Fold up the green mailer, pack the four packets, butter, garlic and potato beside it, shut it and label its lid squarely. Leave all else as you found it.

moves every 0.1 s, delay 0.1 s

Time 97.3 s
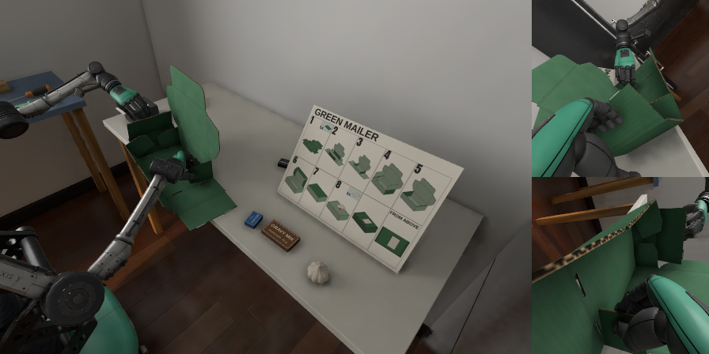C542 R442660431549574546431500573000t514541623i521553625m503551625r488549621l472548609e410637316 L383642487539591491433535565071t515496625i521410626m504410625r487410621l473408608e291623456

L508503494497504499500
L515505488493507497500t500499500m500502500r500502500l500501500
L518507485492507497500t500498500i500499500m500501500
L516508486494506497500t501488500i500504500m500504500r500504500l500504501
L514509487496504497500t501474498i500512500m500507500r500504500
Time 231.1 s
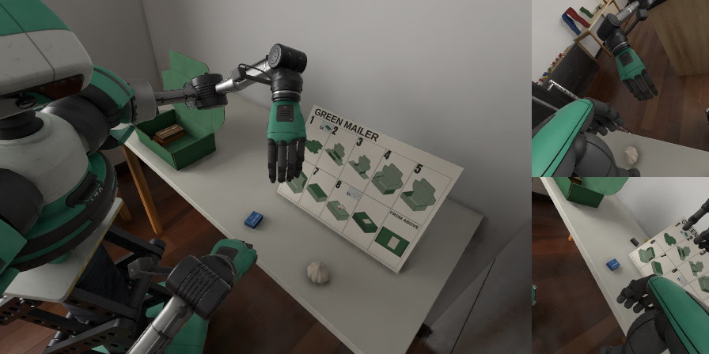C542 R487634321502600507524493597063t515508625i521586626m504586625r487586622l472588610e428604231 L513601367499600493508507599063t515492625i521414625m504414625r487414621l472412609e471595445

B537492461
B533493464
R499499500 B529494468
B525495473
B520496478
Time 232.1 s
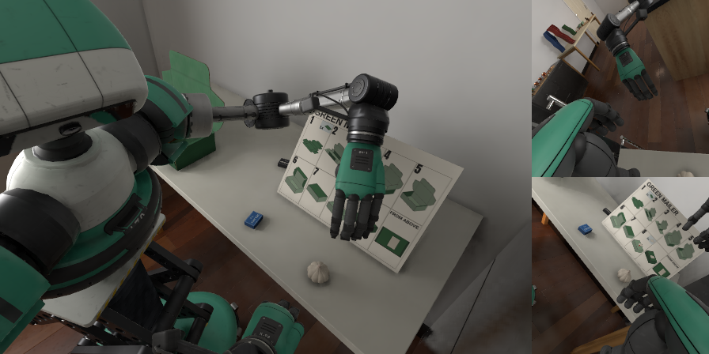C542 R502634296503600507540493591063t515508625i521586626m504586625r487586622l472588610e428604219 L535601337498600494525507597063t515492625i521414626m504414625r487414621l472412609e505595423

hold
hold
hold
hold
hold
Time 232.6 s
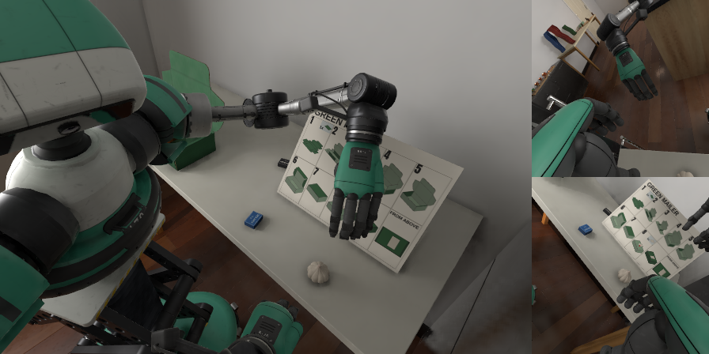C542 R502634296503600507540493591063t515508625i521586626m504586625r487586622l472588610e428604219 L535601337498600493525507597063t515492625i521414625m504414625r487414621l472412609e505595423

L504490523504494497500t500504500i500496500m500496500r500496500l500497500
L509481546507489493500
L513478558507489492500
L514482559506491493500l500499500
L516485559504493493500
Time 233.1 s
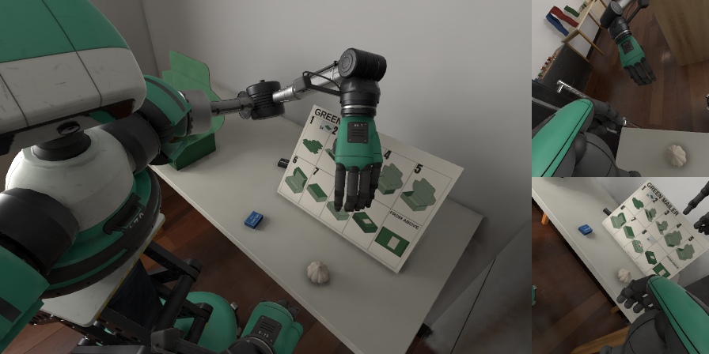C542 R502634296503600507540493591063t515508625i521586626m504586625r487586622l472588610e428604219 L539594356507600502512497599070t515495625i521411626m504411625r487410621l472409608e499590435

L518486559503495493500e479488529
L519488559502496493500e479490526
L520490559501497492500
L520493560501498492500
L521495560500499493500
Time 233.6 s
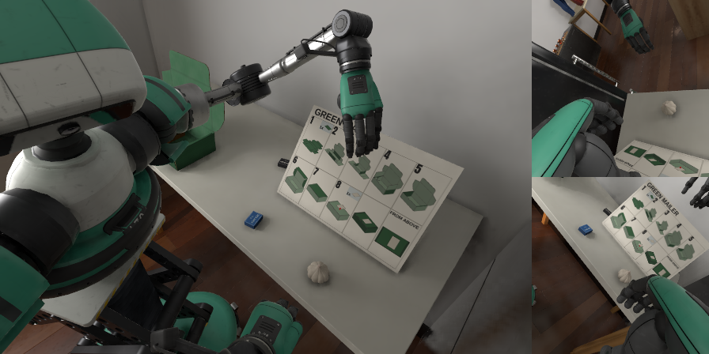C542 R502634296503600507540493591063t515508625i521586626m504586625r487586622l472588610e428604219 L550588387520598506503493600070t515496625i521410626m504410625r487410621l472409609e488586448

L521497560499500492500
L522499559499500492500
L522502559498501492500
L522506559498502491500
L522512558498502491500e492496506
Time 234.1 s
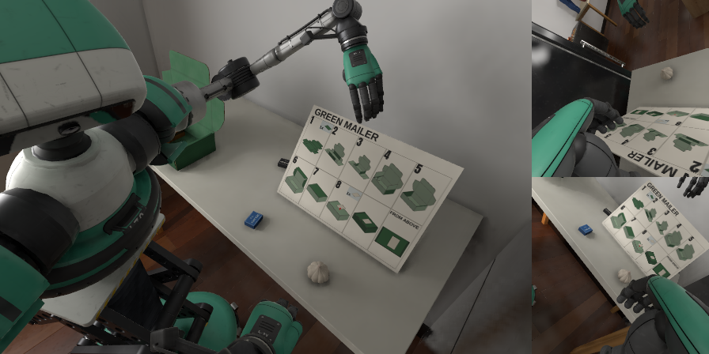C542 R502634296503600507540493591063t515508625i521586626m504586625r487586622l472588610e428604219 L561587419534594502503496600070t515496625i521410626m504410625r487410621l472409609e481585454

L522517556498502490500e495498504
L521527552497502490500
L518538545498503490500
L515547534498502490500
L511554523499501490500
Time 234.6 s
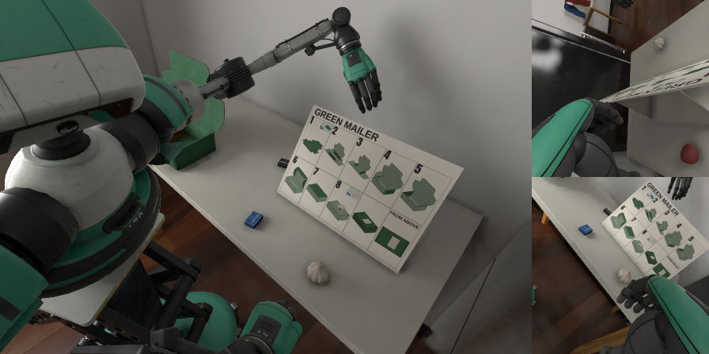C542 R502634296503600507540493591063t515508625i521586626m504586625r487586622l472588610e428604219 L573601445550587496507501600070t515496625i521410626m504410625r487410621l472409609e478587456

L506558511500500491500
L502557501500499493500
L500552495500499495500
L499543493500499496500
L499525494
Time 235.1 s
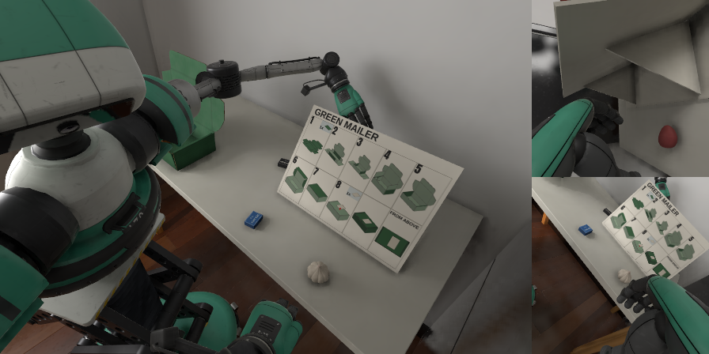C542 R502634296503600507540493591063t515508625i521586626m504586625r487586622l472588610e428604219 L575630449561579495507501600070t515496625i521410626m504410625r487410621l472409609e469589460

L499508498
L499500499
hold
L500502498499500500500t500501500i500499500m500499500r500499500l500499499
L504516493495496498500
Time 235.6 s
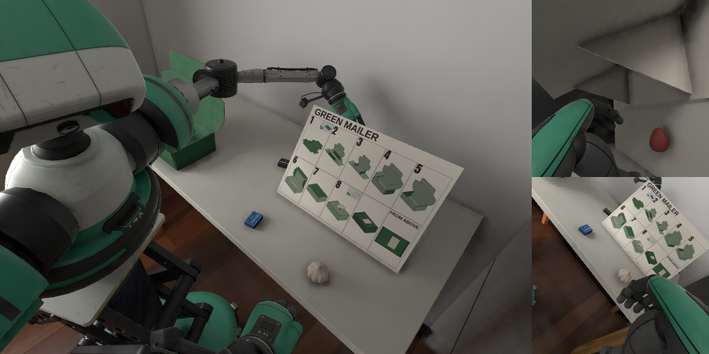C542 R502634296503600507540493591063t515508625i521586626m504586625r487586622l472588610e428604219 L575634448562579496506501600070t515496625i521410626m504410625r487410621l472409609e469589460

L507531488491491497500
L508539486489489497500
L510539487490490497500e504513497
L515536491493493498500
L520530495496496498500
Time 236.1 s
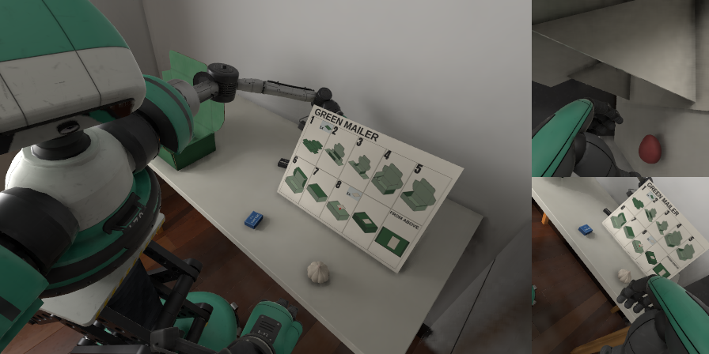C542 R502634296503600507540493591063t515508625i521586626m504586625r487586622l472588610e428604219 L580651442566575493491516598072t515496625i521410626m504410625r487409621l473411609e470595459

L520526497
L518521498
L516518498
L514516498
L509510498
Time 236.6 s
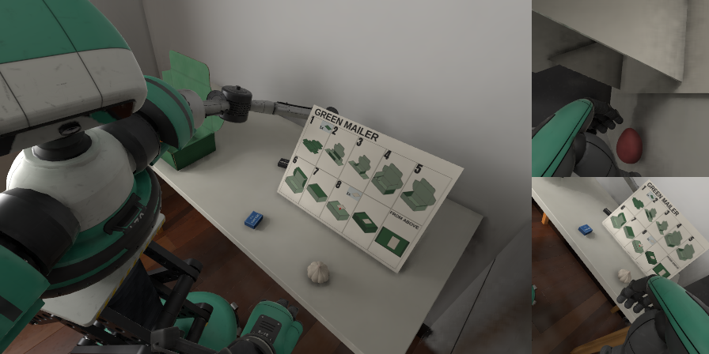C542 R502634296503600506540493591063t515508625i521586626m504586625r487586622l472588610e428604219 L589663440567574493490519598072t515497625i521410626m504410625r487409621l473411609e481607449

hold
L500502500
Lt502499500i500502500m500503500r500504500l499501500
Lt502493500i500508500m500508500r500509500l499506500
Lt502489500i500511500m500512500r500513500l499509500
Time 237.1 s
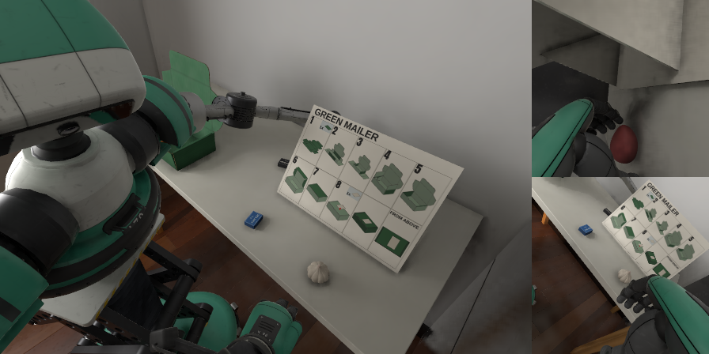C542 R502634296503600507540493591063t515508625i521586626m504586625r487586622l472588610e428604219 L591664440567574493490518598068t512496624i521413626m504413625r487413621l473415610e482608448

Lt503489500i500511500m500512500r500512500
Lt503489500i500512500m500512500r500512500l500508499
Lt502490500i500512500m500512500r500510500l500510500
Lt502490500i500506500m500505500r500504500l500504500
Lt502501500i500502500r500504500l500505500
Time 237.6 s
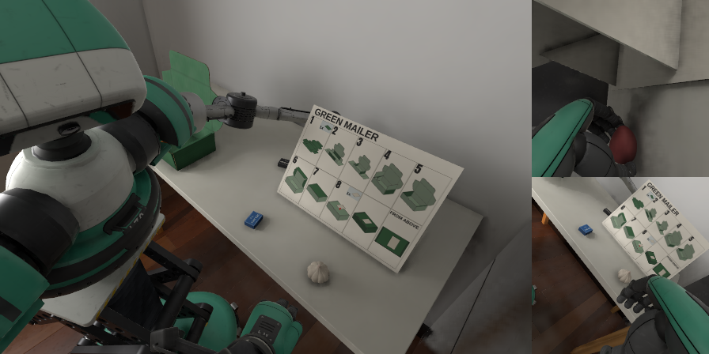C542 R502634296503600507540493591063t515508625i521586626m504586625r487586622l472588610e428604219 L591665440567574493490518598039t513482625i521428626m504430626r487431621l472428610e482608447

Lt502495499i500504499m500500499r500504500l500504500
Lt503488498i500508498m500503499
Lt503482497i499510498m500504499
Lt503484497
Lt503482497i499512498m501506499r500502500l500502500
hold
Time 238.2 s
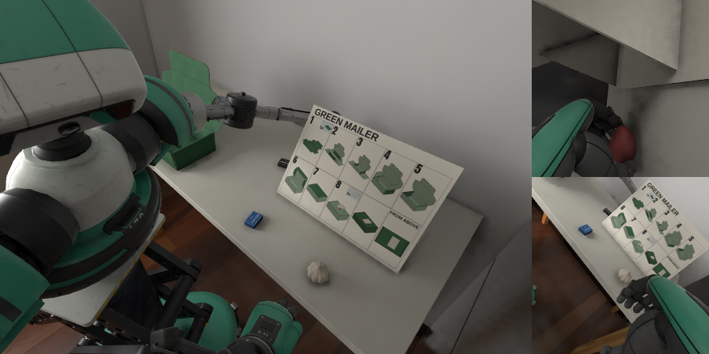C542 R502634296503600507540493591063t515508625i521586626m504586625r487586622l472588610e428604219 L591665440567574493490518598037t514481624i521428626m504430625r487435621l472433610e482608447

L500498500t502486498i500512498
L498489501m500505499
L495478501t501488498i500509498m500504499
L494472501t501487498m500503499
L494473500
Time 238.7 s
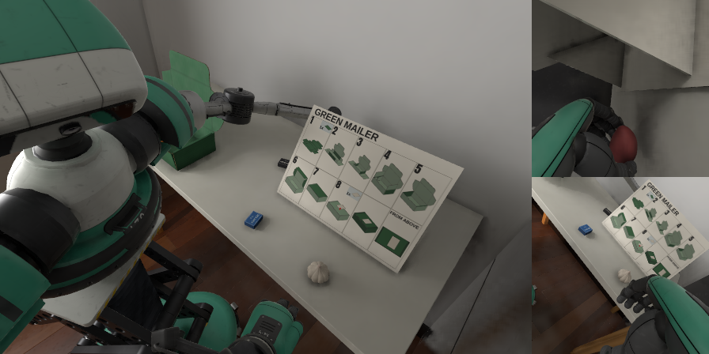C542 R502634296503600507540493591063t515508625i521586626m504586625r487586622l472588610e428604219 L589657440567574493490518598037t514482624i522429626m504431625r487436621l472434610e479604452

L496483499
hold
L500500500
hold
L499495501
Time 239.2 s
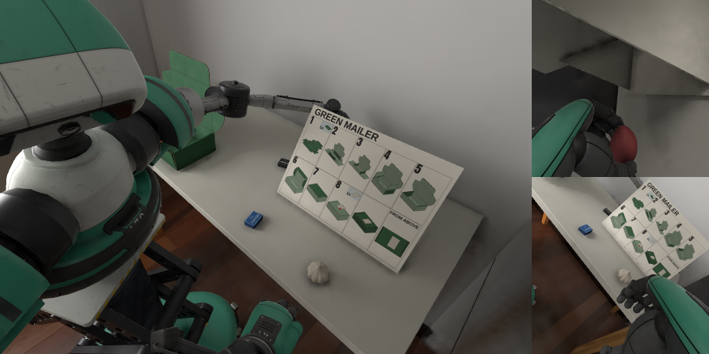C542 R502634296503600507540493591063t515508625i521586626m504586625r487586622l472588610e428604219 L589653440567574493490519598037t514482624i522429626m504431625r487436621l472434610e477602454

L498473503499503501500
L497449505498507502500
L495437506497511502500t500486498
L493437506497514503500
L491438503497515504500t501484497i499510498m500504499
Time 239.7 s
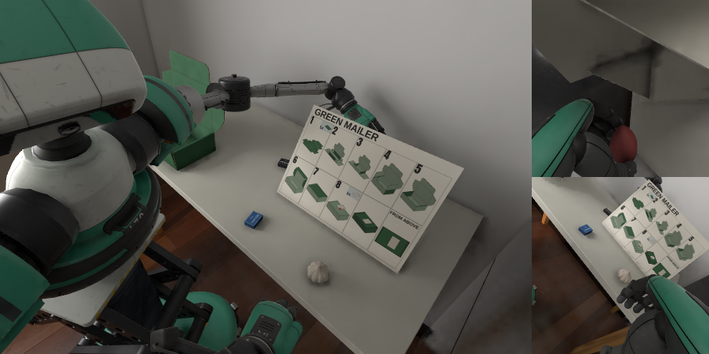C542 R502634296503600507540493591063t515508625i521586626m504586625r487586622l472588610e428604219 L586630442563575481503522598037t514482624i522429626m504431625r487436621l472434610e481596452

L488438499498515504500t501483496i499511497m500505498
L484441492499513505500t502482496
L481443485501512505500
L477448475503509505500e493483506
L474455466505505504500
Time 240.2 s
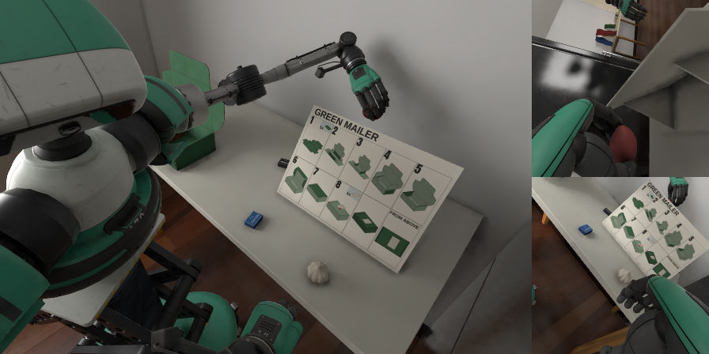C542 R502634296503600507540493591063t515508625i521586626m504586625r487586622l472588610e428604219 L577599436551580468523523595036t514481624i521429626m504431625r487436621l472434610e487587449

L471466458507500504500
L470476451508497504500
L469486445508495503500
L469493442508494503500
L469500442508494503500
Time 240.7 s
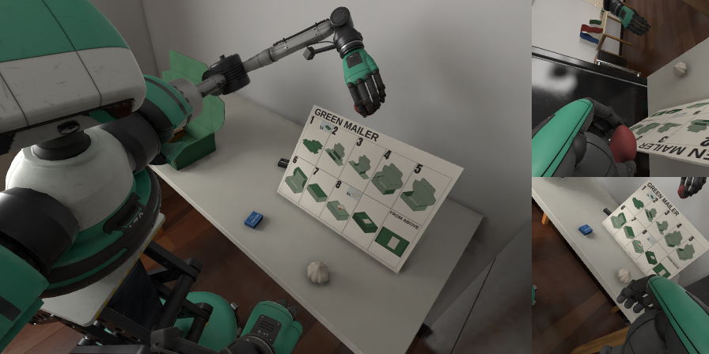C542 R502634296503600507540493591063t515508625i521586626m504586625r487586622l472588610e428604219 L562589411547587484516509598036t514481624i521429626m504431625r487436621l472434610e474584458

L469504442507495504500
L469509443507496505500
L470513444506497505500
L471517446505498506500
L471520447504500507500e518505489
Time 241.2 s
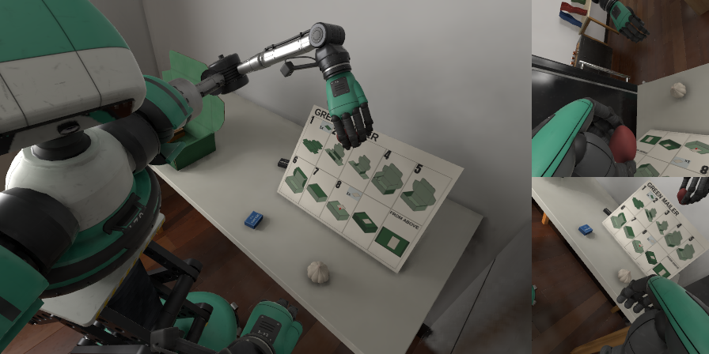C542 R502634296503600507540493591063t515508625i521586626m504586625r487586622l472588610e428604219 L546594382540592499508497600036t514481624i521429626m504431625r487436621l472434610e477585456

L471522449503502508500e520505486
L471524451501503509500t500484497
L471527453500506510500t500486498i499510498
L472530456499508511500t500488498i499509498m501504499
L474529460498508512500t501486498
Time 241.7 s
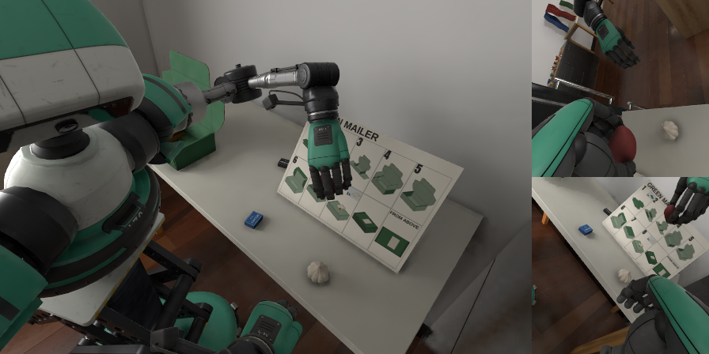C542 R502634296503600507540493591063t515508625i521586626m504586625r487586622l472588610e428603219 L530608357524597500517496598037t513482624i521429626m504431625r487436621l472434610e488590448

L477526466498508511500t501483497i500510498m500505499
L486516480499506507500t501482497i500511498
L495506493499502502500
L499500500499500500500t502484497
Lt501488498i499509498m501505498
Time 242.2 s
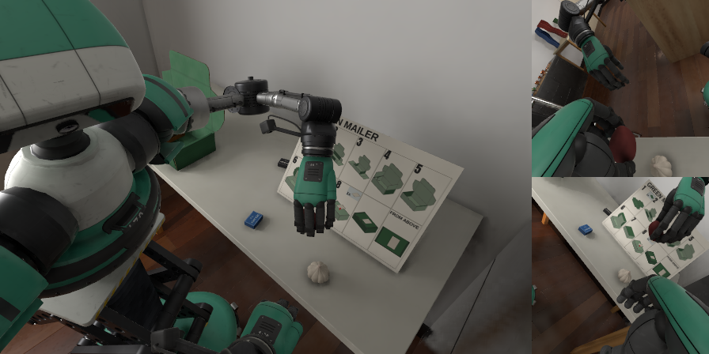C542 R502634296503600507540493591063t515508625i521586626m504586625r487586622l472588610e428603219 L524616347513599497525500597036t513481624i522429626m504431626r487436621l472434610e492594443

L500499500 B500500501
B498499509
Lt502487498m500504499 B494497523
B489496539
B485494553
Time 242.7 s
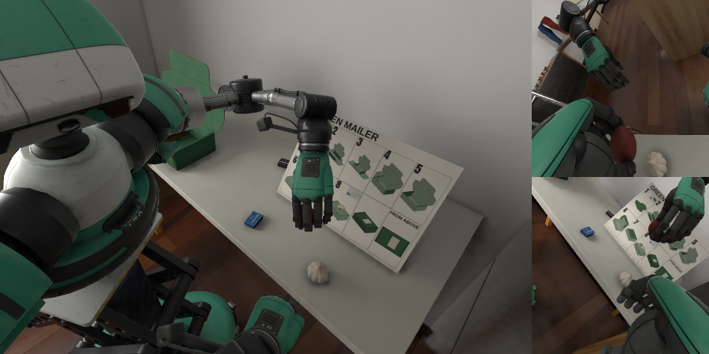C542 R503634301502600507534493594063t515508625i521586626m504586625r487586622l472588610e433603220 L521616353513599498519500598037t514482624i521429626m504431625r487436621l472434610e483595447

B483493564
B482492570
B482492570
B482492567
B484493559
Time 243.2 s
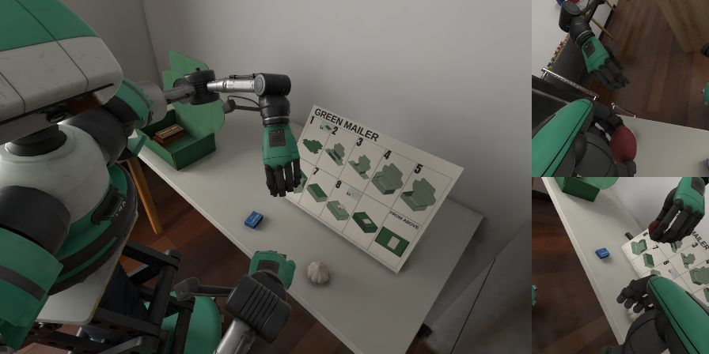C542 R500634323501600507511493599063t515508625i521586626m504586625r487586622l472588610e453603227 L505616378514599501494500600037t514482624i521429626m504431625r487436621l472434610e446594459

B487494547
B491496532
B496499516
B500501509
B501502513
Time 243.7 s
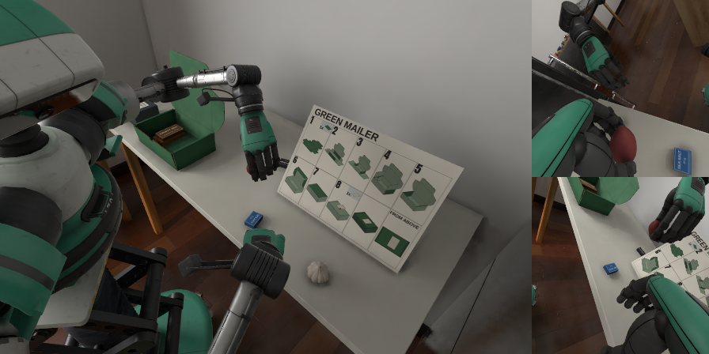C542 R497634331500600507500493600063t515508625i521586626m504586625r487586622l472588610e461603232 L497615387514599502484500599037t514482624i521429626m504431625r487436621l472434610e429594462

B500504523
B501506533
B501507543
B501508553
B501510561
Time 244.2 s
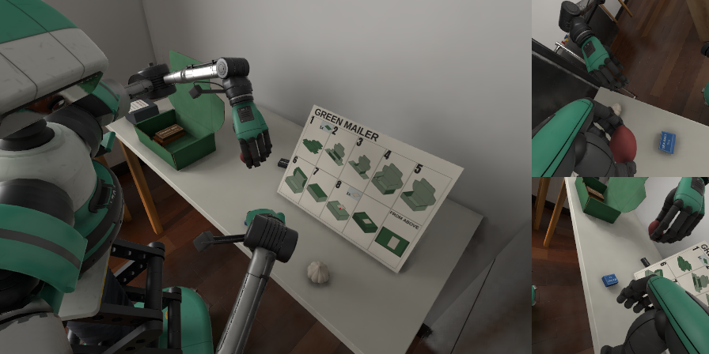C542 R497634348499600507487493599063t515508625i521586626m504586625r487586622l472588610e474603245 L489616403513599504471500596037t514482624i521429626m504431625r487436621l472434610e412594469

B502511568
B502512574
B501513578
B501513581
B501513582
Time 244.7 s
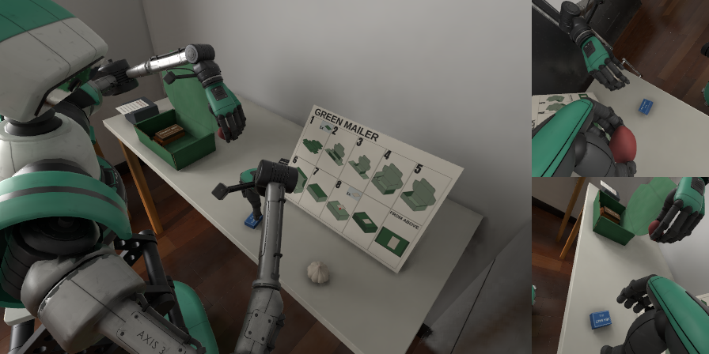C542 R491634382497600507460493592063t515508625i521586626m504586625r487586622l472588610e496603276 L468616433512599507446500584037t514482624i521429626m504431625r487436621l472434610e376594475

B502513582
B502513581
B502512578
B501512573
B501511568
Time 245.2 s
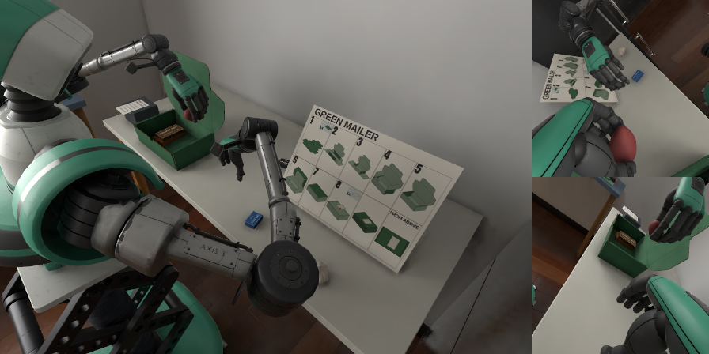C542 R474634414495600505436493576063t515508625i521586626m504586625r487586622l472588610e510603314 L438616457509599510424500565037t514482624i521429626m504431625r487436621l472434610e338594470

B501510561
B501508553
B501507544
B501506534
B501504523
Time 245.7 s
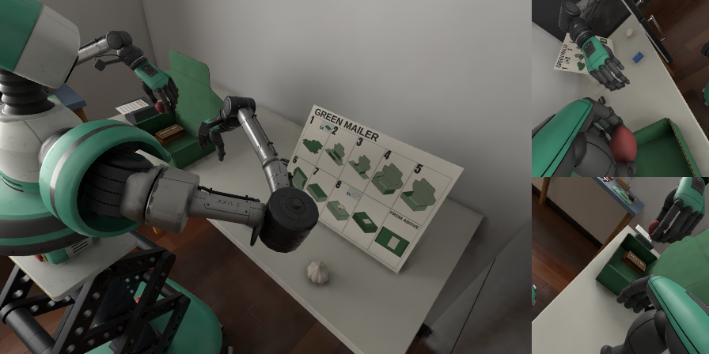C542 R458634431495600505423493563063t515508625i521586626m504586625r487586622l472588610e512603340 L415616466507599512414500550037t514482624i521429626m504431625r487436621l472434610e315594462

B500502513
hold
hold
Lt500487498
hold
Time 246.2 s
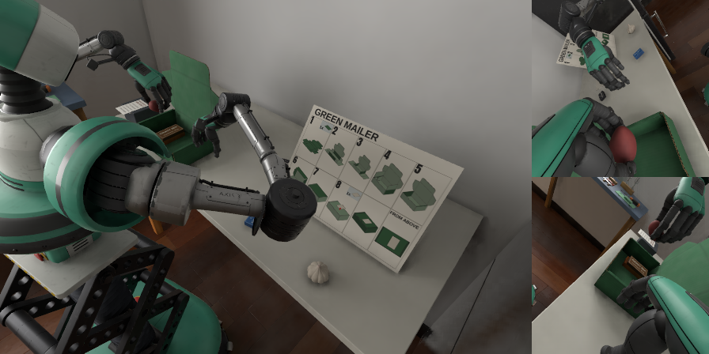C542 R456634433494600505422493562063t515508625i521586626m504586625r487586622l472588610e512603343 L412615467507599512412500548037t514482624i521429626m504431625r487436621l472434610e312594461

hold
L500522509509510494500
L500546518518519488500
L499558517517518488500t501486498
L499557512511512491500t502485497i499510498m500505498
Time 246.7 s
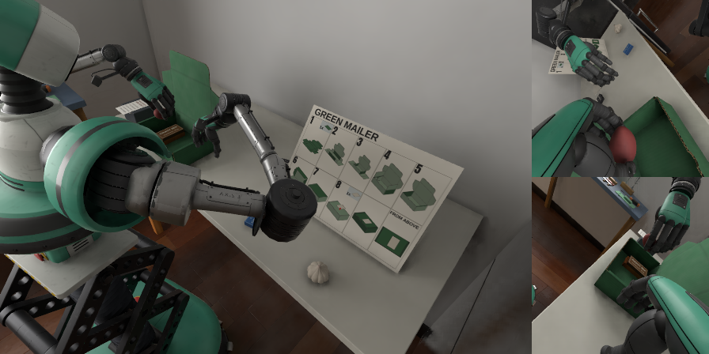C542 R456634433494600505422493562063t515508625i521586626m504586625r487586622l472588610e512603343 L413631473522594527423500564037t513482624i521429626m504431625r487436621l472434610e306599456

L500553506505506495500t502483497
L500548502t502482496i499511497m501506498
L500544499501501500500
L499541499e501509497
L499535499e502507498
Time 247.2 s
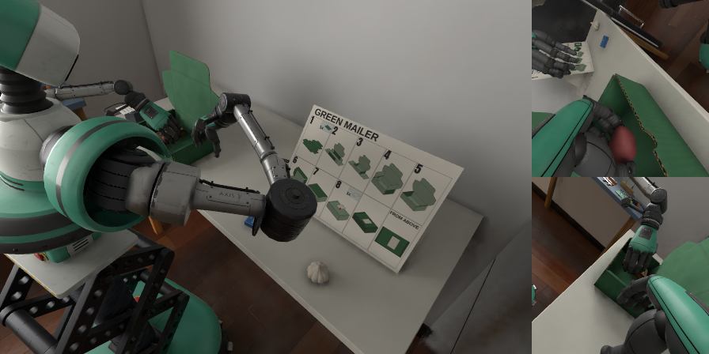C542 R456634433494600505422493562063t515508625i521586626m504586625r487586622l472588610e512603343 L413656475528591529427500569036t513481624i521429625m504431625r487436621l472434610e305606453

L500526500
L500514499
Lt501488498i500508498m500504499
L499501500t501487498
Lt502484498i500509499m500505499
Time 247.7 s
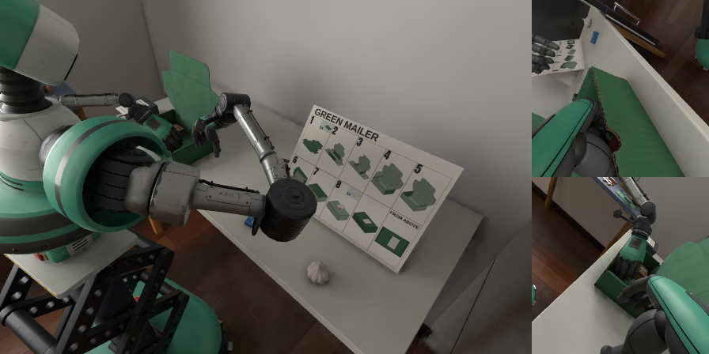C542 R456634433494600505422493562063t515508625i521586626m504586625r487586622l472588610e512603343 L413663475528591530427500569037t513482624i521430625m504431625r487436621l472434610e306608453

Lt501487498i499507499m500504499
Lt500496500i500502500m500501500
Lt500501500i500500499m500499500r500499500l500499500
Lt500502500i500499500r500498500l500498500
Lt500502500i500498500m500498500r500497500l500497500
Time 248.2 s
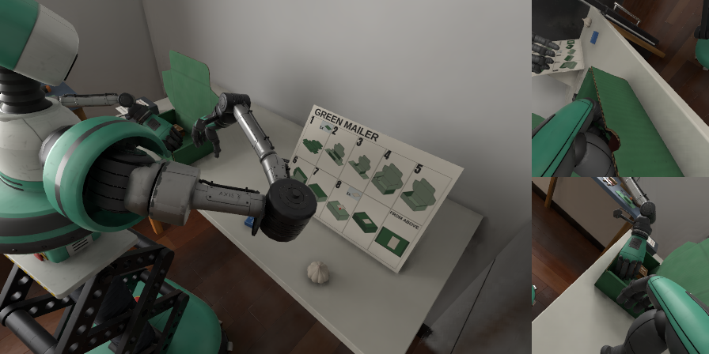C542 R456634433494600504422493562063t515508625i521586626m504586625r487586622l472588610e512603343 L413664475528591530427500569039t513484624i522429625m504430625r487436621l473433610e306608453

Lt500502500i500497500m500497500r500497500l500497500
Lt500504500i500495500m500496500r500496500l500496500
Lt501502500i500495500m500495500r500494500l500495500
Lt502499500m500496500r500490500l500491500
Lm500497500l500491500
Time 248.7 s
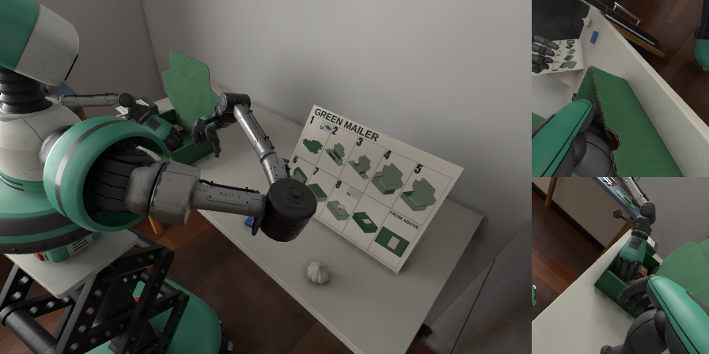C542 R456634433494600505422493562063t515508625i521586626m504586625r487586622l472588610e512603343 L413664475528591530427500569048t514487624i522423625m504424625r487427621l473426610e306608453

L500496500t501498500
L500476500
R501500500t500498500i500502500m500502500r500503500l500502499 L500454500t501501500i499498500m500497500r500497500l500497500
R504500502501502499500 L498443500500499500500t501507500i499492500m500492500r500491500l500492500
R511501507502504498500 L494445500499496501500
